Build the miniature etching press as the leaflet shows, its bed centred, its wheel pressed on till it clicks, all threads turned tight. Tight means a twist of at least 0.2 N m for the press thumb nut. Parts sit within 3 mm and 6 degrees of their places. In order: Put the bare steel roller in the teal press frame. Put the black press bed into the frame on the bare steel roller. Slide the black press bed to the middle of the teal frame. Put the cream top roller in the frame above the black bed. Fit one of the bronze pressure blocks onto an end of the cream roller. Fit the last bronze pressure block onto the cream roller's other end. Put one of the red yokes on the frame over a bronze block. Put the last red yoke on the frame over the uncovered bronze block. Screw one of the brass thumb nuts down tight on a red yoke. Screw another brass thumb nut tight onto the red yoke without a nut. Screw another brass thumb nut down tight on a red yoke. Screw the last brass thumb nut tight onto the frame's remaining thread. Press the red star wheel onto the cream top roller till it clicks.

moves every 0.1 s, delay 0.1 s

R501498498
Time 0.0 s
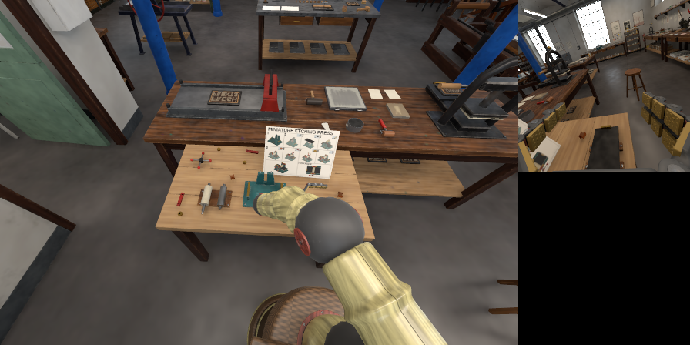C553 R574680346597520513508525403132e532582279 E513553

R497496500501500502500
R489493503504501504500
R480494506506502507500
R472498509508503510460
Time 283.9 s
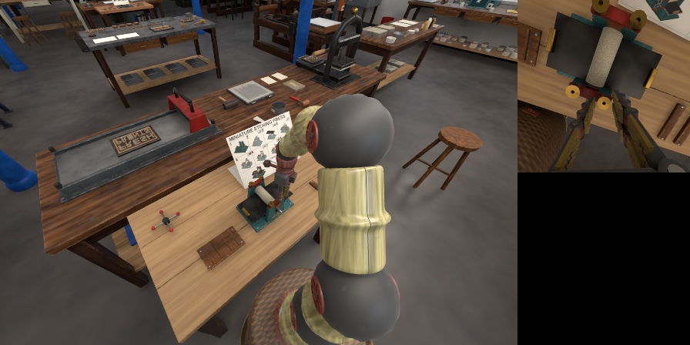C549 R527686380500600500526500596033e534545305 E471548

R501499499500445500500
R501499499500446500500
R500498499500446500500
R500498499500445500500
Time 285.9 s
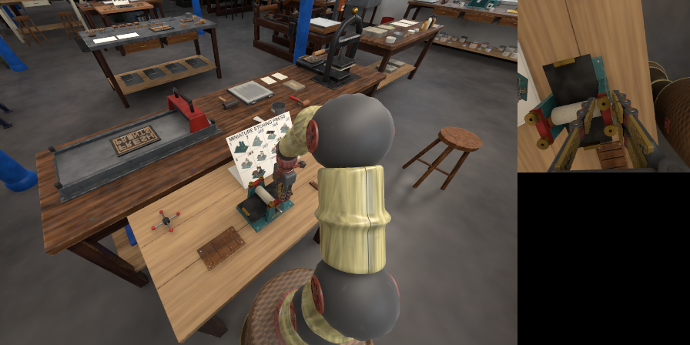C549 R527686381501600500565500424033e534544305 E471548

R500498498499446500500
R500498499500449501500
R500499499500468501500
R500499499500489500500
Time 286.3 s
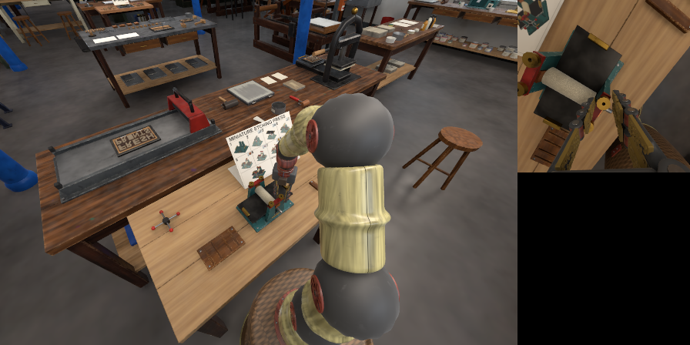C549 R527686381500600500598500482033e534545306 E471548

R500498499
R500498499500500500467
hold
hold
hold
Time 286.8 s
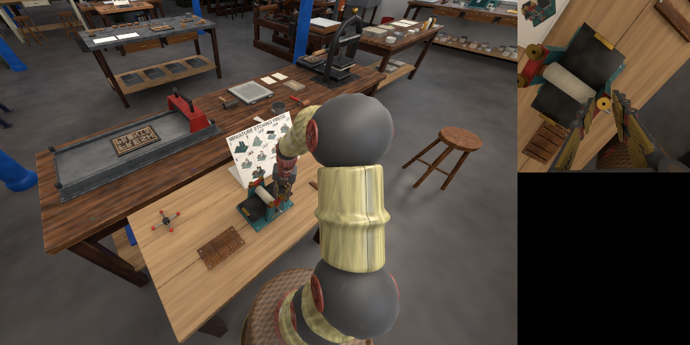C549 R527686381500600500599500484033e534545306 E471548

hold
hold
hold
hold
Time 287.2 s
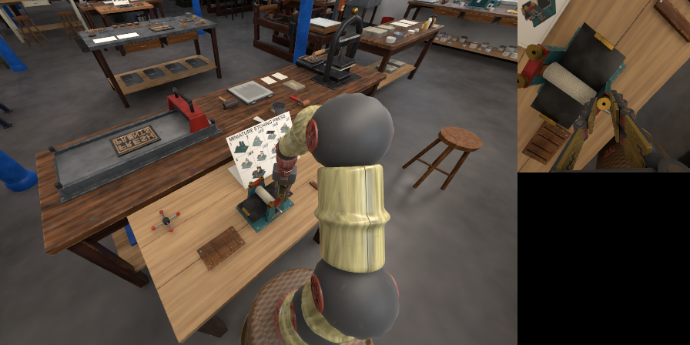C549 R527686381500600500599500483023e534545305 E471548

hold
hold
hold
hold
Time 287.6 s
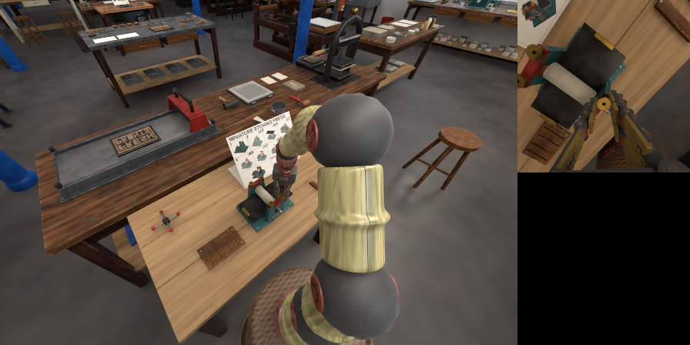C549 R527686381500600500599500483023e534545305 E471548

R501498498501523500500
R501498498501546500500
R501498498500554500500
R501498498500555500500
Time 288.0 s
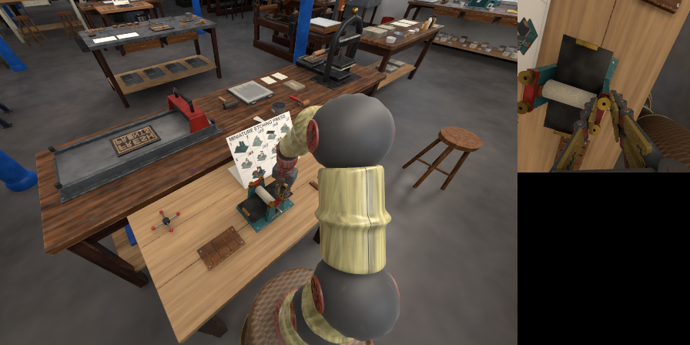C549 R527686380500600500576500435022e534544305 E471548

R501498498500555500500
R501498498500555500500
R501498498500555500500
R501498498500555500500
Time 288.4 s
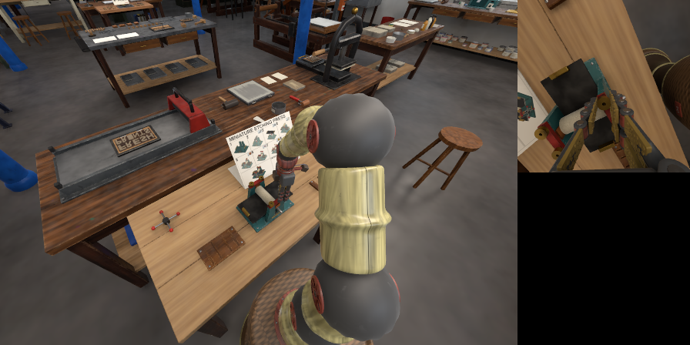C549 R527686380500600500505500400022e534544305 E471548

R501498498500555500500
R501498498500555500500
R501498498500555500500
R501498499500556499500
